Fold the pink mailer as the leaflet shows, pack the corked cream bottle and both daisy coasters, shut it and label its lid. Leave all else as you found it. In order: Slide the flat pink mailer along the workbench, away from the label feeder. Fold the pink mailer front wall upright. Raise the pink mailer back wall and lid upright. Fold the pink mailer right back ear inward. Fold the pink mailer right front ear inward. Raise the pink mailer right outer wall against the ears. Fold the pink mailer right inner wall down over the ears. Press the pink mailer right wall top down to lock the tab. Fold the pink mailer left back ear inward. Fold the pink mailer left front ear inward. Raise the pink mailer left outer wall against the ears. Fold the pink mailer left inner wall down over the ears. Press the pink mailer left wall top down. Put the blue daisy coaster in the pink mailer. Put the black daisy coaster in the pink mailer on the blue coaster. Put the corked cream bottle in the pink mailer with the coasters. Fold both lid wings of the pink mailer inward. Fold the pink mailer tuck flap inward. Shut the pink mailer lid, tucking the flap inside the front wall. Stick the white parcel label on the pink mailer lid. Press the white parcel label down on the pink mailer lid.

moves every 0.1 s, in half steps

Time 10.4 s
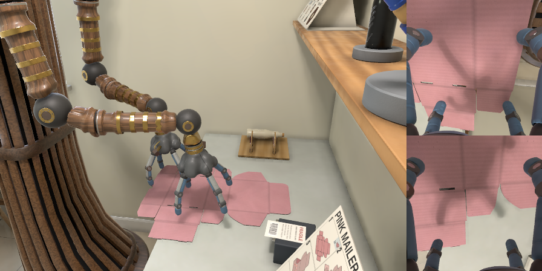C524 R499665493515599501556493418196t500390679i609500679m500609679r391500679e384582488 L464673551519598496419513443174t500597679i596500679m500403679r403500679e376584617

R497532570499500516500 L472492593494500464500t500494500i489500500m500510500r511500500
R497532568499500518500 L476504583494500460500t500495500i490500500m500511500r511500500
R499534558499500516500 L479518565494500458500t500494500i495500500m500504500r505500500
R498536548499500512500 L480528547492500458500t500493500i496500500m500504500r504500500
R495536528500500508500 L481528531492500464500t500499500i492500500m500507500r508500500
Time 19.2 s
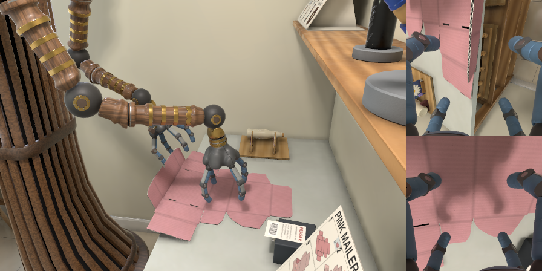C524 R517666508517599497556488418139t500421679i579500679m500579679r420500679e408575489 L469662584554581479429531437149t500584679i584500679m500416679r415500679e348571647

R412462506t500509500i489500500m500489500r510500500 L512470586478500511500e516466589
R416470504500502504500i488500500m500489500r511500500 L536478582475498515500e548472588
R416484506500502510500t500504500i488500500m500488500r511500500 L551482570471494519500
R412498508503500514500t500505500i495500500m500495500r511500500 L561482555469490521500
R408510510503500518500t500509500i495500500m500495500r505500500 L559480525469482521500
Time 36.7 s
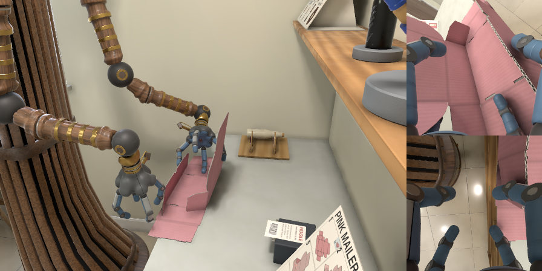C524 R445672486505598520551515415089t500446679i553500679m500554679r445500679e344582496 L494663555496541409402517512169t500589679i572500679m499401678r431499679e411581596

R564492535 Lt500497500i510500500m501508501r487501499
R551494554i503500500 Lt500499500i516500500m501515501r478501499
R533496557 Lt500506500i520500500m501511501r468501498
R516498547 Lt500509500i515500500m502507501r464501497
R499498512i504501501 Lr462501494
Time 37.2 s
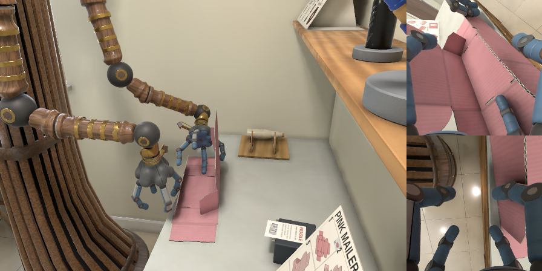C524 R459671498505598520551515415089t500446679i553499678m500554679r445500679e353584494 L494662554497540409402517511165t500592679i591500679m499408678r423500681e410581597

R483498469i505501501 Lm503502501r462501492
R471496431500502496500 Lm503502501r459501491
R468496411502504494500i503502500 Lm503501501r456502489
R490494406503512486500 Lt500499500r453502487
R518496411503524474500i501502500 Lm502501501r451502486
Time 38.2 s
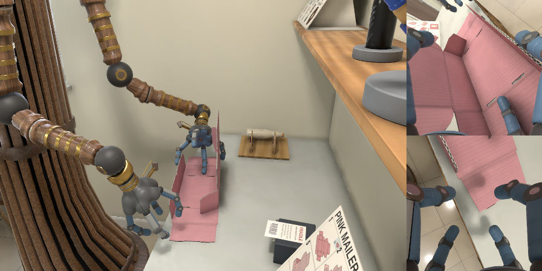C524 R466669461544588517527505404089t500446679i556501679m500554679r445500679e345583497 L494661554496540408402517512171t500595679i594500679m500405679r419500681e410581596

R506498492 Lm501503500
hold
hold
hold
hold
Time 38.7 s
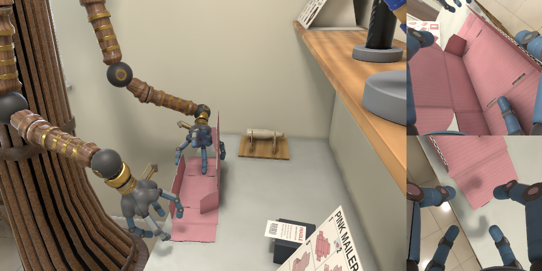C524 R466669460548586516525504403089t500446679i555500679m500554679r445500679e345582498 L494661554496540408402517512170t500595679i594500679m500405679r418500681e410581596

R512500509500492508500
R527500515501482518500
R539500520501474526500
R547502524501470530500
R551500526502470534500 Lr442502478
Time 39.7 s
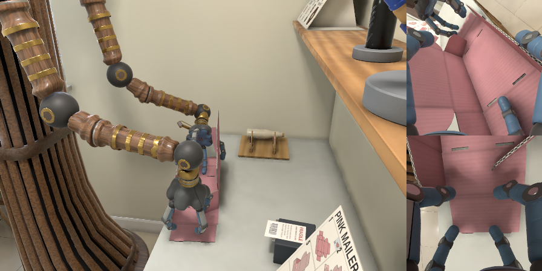C524 R486672470492596528560528425089t500446679i555500679m500554679r445500679e396579480 L494661554496540408402517512171t500596679i594500679m500405679r418501681e410581596

R516522509501490512500 Lt500499501
R502518504
R486510505500504500500
R470506507500508500500m500503501 Lt500499500
R458506510502512500500 Lr443501478
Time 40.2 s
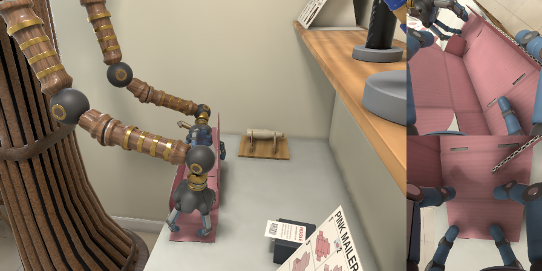C524 R486675472486595528560531426087t500446679i555500679m502553678r445500679e400577479 L494661554496540408402517512171t500596679i594500679m500405679r418500681e410581596

R451506512502514500500
R447506512502516502500m497504502
R447506512502514502500
R455506512502512502500m496505502 Lm502503501
R462502508502510502500t500498500i501500500m495506502 Lt500499500
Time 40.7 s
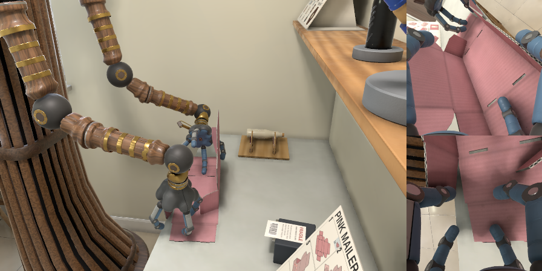C524 R474675474491595529551530419087t500447678i555500679m503553678r445500679e385582484 L494661554496540408402517512172t500596679i594500679m500405679r418500680e410581596

R468486497500506502500
R471470485500502498500t500495501i502500500m495508502r498500500
R467474479496500492500t500494501i503500500m500503500r497500500
R457490480491500488500t500494501m502500499r497500500
R453498484489500484500t500493500i504500500m502501499r496500500
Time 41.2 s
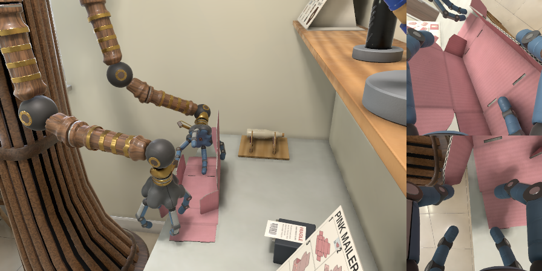C524 R465670470497596526550524417099t500442679i557500679m498560680r443500679e371584487 L494661554496540408402517512172t500597679i594500679m500405679r418500680e410581596

R453500484489500482500t500496500i502500500m502500499
R455502484489500484500t500497500i505500500m501504500r495500500
R455504488489500484500
R456504492489500484500t500497500i506500500m500505500r494500500 Lt500499501
R452506498489500484500t500499500i503500500m500503500r497500500
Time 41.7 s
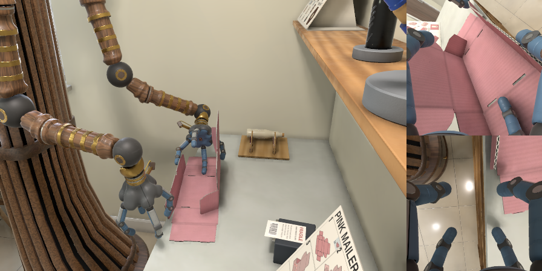C524 R453671466512598516553508415107t500437679i563500679m500563679r438500679e350583494 L494661554496540408402517512172t500597679i594500679m500405679r417500680e410581596

R450506504489502482500t500495500i505500500m500506500r494500500
R450506510489502482500t500498500i502500500m500502500r498500500e422482538
R451508516489500482500t500494500i506500500m500506500r494500500
R451510518491500482500t500498500i503500500m500502500r498500500
R453508520491502484500t500494500i507500500m500506500r493500500
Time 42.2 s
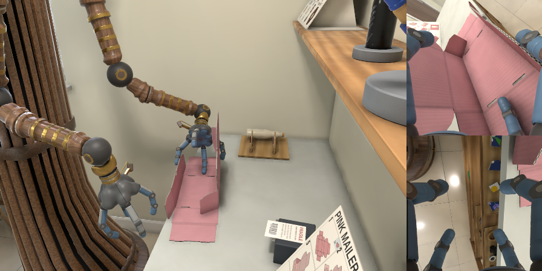C524 R441673467527596508552492415117t500432679i568500679m500568679r432500679e329578503 L494661554496539408402517512172t500597679i594500679m500405679r417500680e411581596

R455508524491502484500t500498500i502500500m500502500r497500500
R463510532493500484500t500494500i506500500m500507500r493500500 Lt500499500
R474510539493500486500t500498500i502500500m500503500r498500500e444474511
R488510547495502488500t500494500i507500500m500507500r494500500e458480506
R498510554498500490500t500498500i503500500m500503500r498500500e472484511
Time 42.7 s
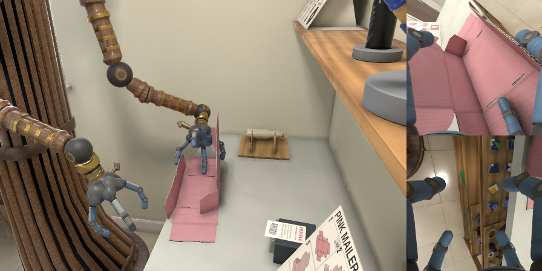C524 R432676477541591500549479415129t500426679i574500679m500574679r426500679e313571509 L494661554496539408402517512172t500596679i594500679m500405679r417499680e411581596

R504508550498500492500t500495500i506500500m500505500r494500500e480490505
R504506538498500494500r496500500e486494501 Lt500499499e508498494
R501504522
hold
Lt500499500
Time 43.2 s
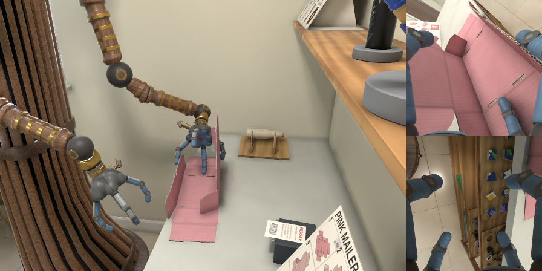C524 R432677485545589499548475416138t500421679i579500679m500579679r421500679e310569510 L494661554496539408402517512172t500596678i594500679m500405679r417500680e411581595

R502500500
Lt500499501m501503500
Lr443502479
hold
R502502502
hold
R502500500
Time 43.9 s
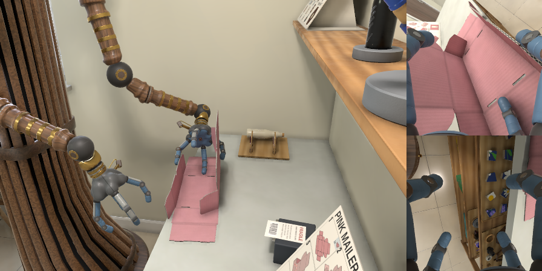C524 R433677485545589499548475416139t500421679i579500679m500579679r420500679e311570510 L494661554496540408402517512172t500597679i594500679m500405679r417500680e411581595

hold
hold
R518502489500494500500
R535504476500490500500 Lm501502501r443503479
R548506466500484500500
R556508459500482500500
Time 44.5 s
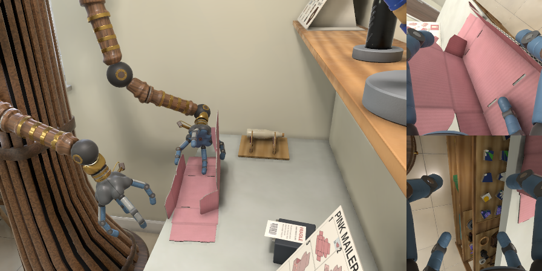C524 R438678482545589502553475419139t500421679i579500679m500579679r420500679e316573504 L494661554496540408402517512172t500596679i594500679m500405679r417500680e411581595

R558504461500484500500
R553500468500488500500 Lt500498501
R549494476500492500500
R547490484502498500500
R550488494504498502500 Lr443502478
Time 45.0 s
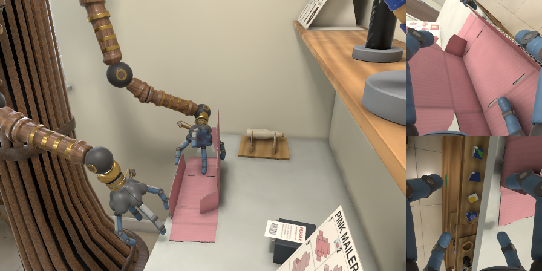C524 R454678472545589508562476425139t500421679i579500679m500579679r420500679e330579496 L494661554496540408402517512171t500596680i594500679m500405679r417500680e411581595

R548490502506498502500 Lt500499500m501503500
R540494506506498502500
R530496507i501501499
R516498505502500502500 Lt500500499
R504498504
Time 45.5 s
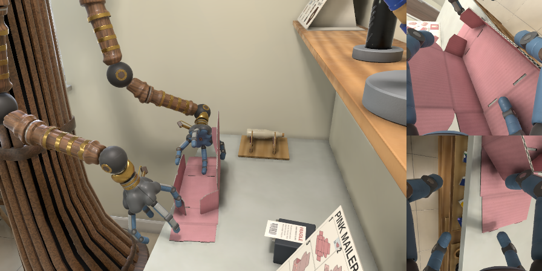C524 R463676473543589513564480426139t500421679i578500679m500579679r420500679e339582494 L494661554496540408402517512170t500595680i594500679m500405679r417501680e411581595

Ri502501500
hold
Ri503501500
hold
hold
Lr443501478
Ri502500500
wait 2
R513502511502500506500i502500500
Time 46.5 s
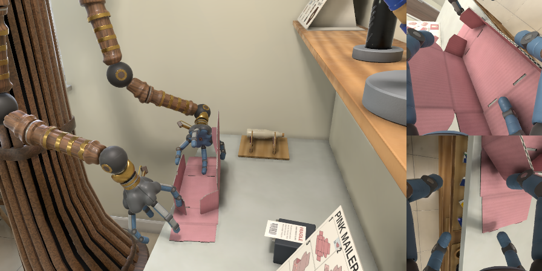C524 R463676473543589513564480425139t500421679i580500679m500579679r420500679e339582494 L494661554496540408402517512170t500595679i594500679m500405679r417501680e411581595

R525504521505498512500 Lr443500478
R533502530507498518500 Lm502503501
R534500542509498524500
R526496551509498526500i501499500
R512492553507498524500 Lm501503501
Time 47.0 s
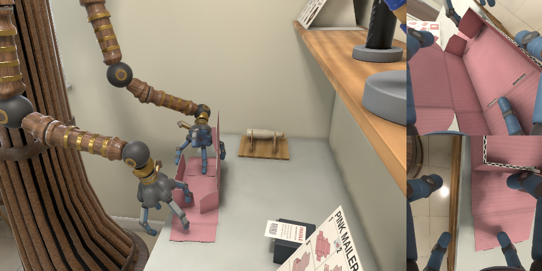C524 R470677482527594520567497425139t500421679i580500679m500579679r420500679e353584491 L494661554496540408402517512170t500595679i594500679m501405679r417500680e410581595

R502490546505498520500
R497488532501498518500
R494474506495500514500
R493454482489502513500
R489436480486502511500i500499500
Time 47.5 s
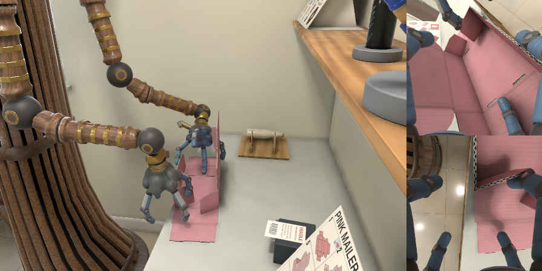C524 R469670487512598518566506425139t500421679i581500679m500579679r420500679e359584491 L494661554496540408402517511171t500596678i594500679m501405679r417500680e410581595

R490424494488500509500
R491436528486500511500 Lt500498501m500503501
R495458558483500513500
R497494564483500513500i499500500 Lm500503500
R498526554484500509500i499501500
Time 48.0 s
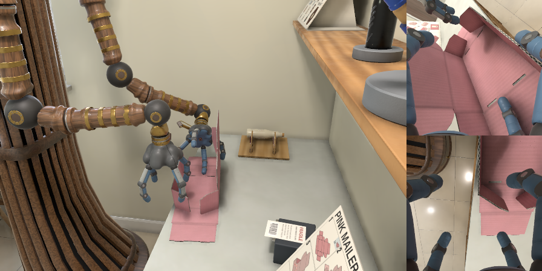C524 R466657495502600504565501424139t500421679i581499679m500579679r420500679e361584491 L494661554496539408402517512171t500595679i594500679m500405679r417500680e411581595

R499552532490500504500 Lm500504500
R497568512498500502500
R494574502 Lt500498500
R490566504
R478540509 Lr443501479
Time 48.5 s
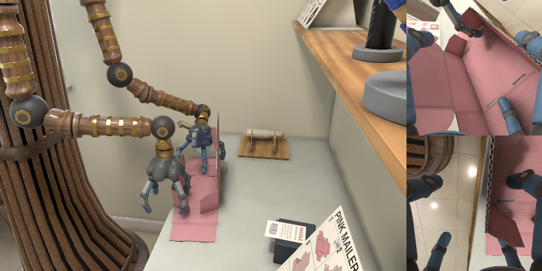C524 R465675499499600500565500424139t500421679i580500679m500579679r420500679e364584492 L494661554496540408402517512170t500595679i594500679m500406679r417500680e410581595

R465516514
R459504516
R459502516 Lt500499500
R467500514
R478500511i496496500 Lt500499500m500502500
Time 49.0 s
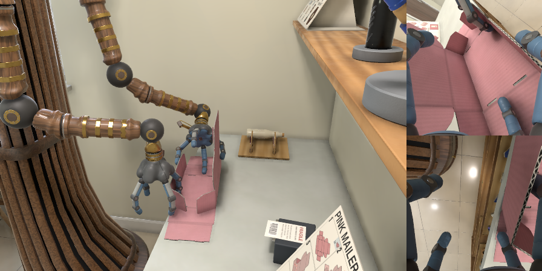C524 R456677503501600500565499424139t500421679i585504679m500579679r420500679e355584492 L494661554496540408402517512171t500596679i594500679m500406679r417499680e410581596

R500492502i493495500
R520476495i491494500
R522440493i491495500 Lt500498501m499502501
R510412492t500501499i496499500m500499499r502500500 Lr443502479
R501412480502502498500t500502500i496501501m500496500r505500501
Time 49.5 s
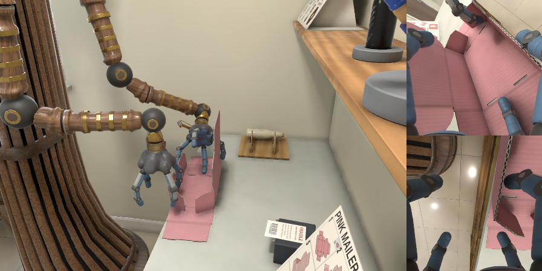C524 R458668502500600500565500424139t500421679i577498678m500579679r420500679e355584492 L494661554496541409402517512172t500596679i594500679m500405679r417500680e410581596

R497430468504506496500t500508500i489502500m500488500r513500500
R494464458504510494500t500503500i499502500m500498500r503500500
R494496450506512490500t500507499i489501499m500489499r510500499
R492510448508512490500t500501500i502500500m500501500r498500500
R494508446506514490500t500501500i499500500m500498500r502500500 Lm500504500r444502478
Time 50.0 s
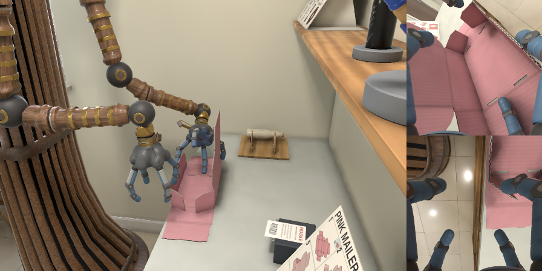C524 R457657491507600504559499419123t500428678i569500678m500570679r430500679e348583493 L494661554496541409402518512172t500596679i594500679m499405679r417500680e410581596

R494508448506514490500t500502500
R496510450506512490500t500503500i497500500m500497500r503500500
R498512452505512488500t500503500i495500500m500495500r505500500
R502512456507512488500t500511499i482500498m500483498r517500498 Lm501503501
R508512462507512488500t500504500i496500500m500496500r504500500
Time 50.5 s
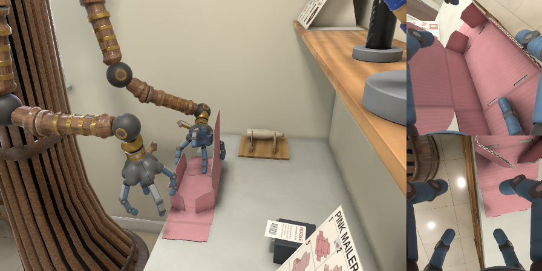C524 R457660476520598510547499412113t500432679i564500678m500565679r435500679e343582494 L494661554496541409402518512171t500596679i594500679m499406679r416500680e410581596

R512514465507512486500t500507499i491500499m500491499r509500499
R515516467507512486500t500515497i482500496m500481496r519500496
R517516469507512486500t500502501i499500501m500499501r501500501
R519516471507510484500t500500501i501500501m500501501r499500501
R517518471507512484500t500498502r493500502
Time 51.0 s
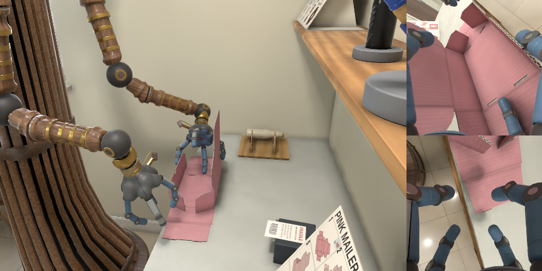C524 R461663468532594514538501408088t500444678i551500677m500551677r449500678e343582494 L494661554496541409402518512171t500596679i594500679m500406679r416500680e410581596

R517520473507512484500i502500501
R517520475507510486500t500502500i499500500m500499500r501500500 Lt500499501
R513516479507508488500t500501500i497500500m500497500r503500500
R509510486506506490500t500507499i489500498m500488498r512500498 Lm501502500
R506506492t500502500i497500500m500497500r503500500
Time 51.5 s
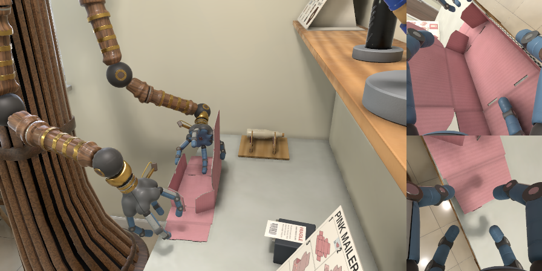C524 R466669460547587518529504404089t500445679i553500678m500553678r447500678e344583494 L494661554496541409402518512172t500597679i594500679m500406679r416500680e410581596

R502502498500502498500i502500500m500502500r498500500
Rm500506501r494500501 Lt500498500
Ri504500501
hold
L486518507
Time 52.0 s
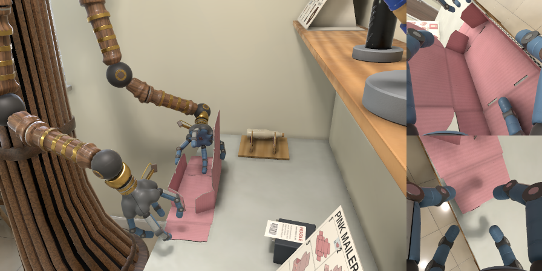C524 R467669460548586517528504404089t500446679i555500679m500554679r446500679e344583494 L494661554496541409402518512172t500596679i594500679m500405679r416500680e410581596

L476518509
L466520512
L459518514t500499500m502503501
L459518514r446509480
L465518514m503507502r447511480
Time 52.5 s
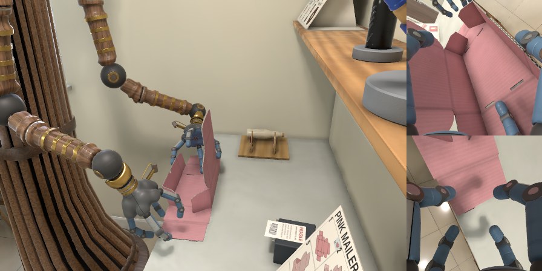C524 R467669460547586517528504404090t500446679i555500679m500555679r446500679e344583494 L489661555497540409403520512175t500595679i594500679m498401678r413489678e401583603

L474518511m504509502r447513480
Lr447515480
Lm504510502r447517480
Lm505510502r447518480
L488518505500498510500m505511502r447519480
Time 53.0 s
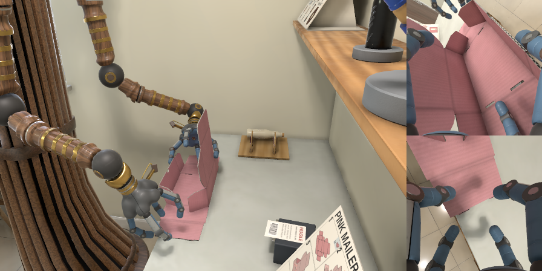C524 R467669460547586517528504404090t500446679i555500679m500555679r446500679e344583494 L487661556497540409403521512174t500596679i594500679m498402678r413489679e398583606

R498498502 L490518504501498514500r447519480
L494520504501498520500m505511502r448520480
L496520504501498524500m504510501r448521479
L498520504503498528500t500499500r447522479
L500520502503500532500r447522479
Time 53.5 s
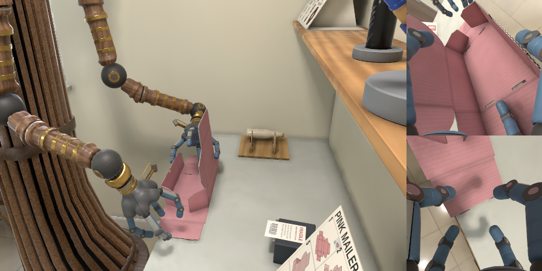C524 R467669460547586517528504404090t500446679i555500679m500555679r446500679e344583495 L489660555495541409402513512168t500596679i594500679m504409679r413492679e404582600

L500520504501500532500m499505501r447523479
L496522504501498530500m498502501
L492522504501498526500m497501501r447523478
L488522505m496500500r447520477
Lm496499500
